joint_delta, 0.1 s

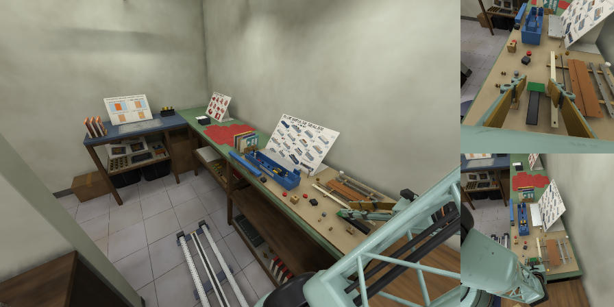R joints 104 32 133 65 52 18, 151 -536 76, 74 0 -68, 0 -100 0, 63. Torso joints 46. Base. Camera 56 162 648, 72 -45 -53, -53 -85 0

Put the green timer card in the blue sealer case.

R500509503507489486507 B500500500
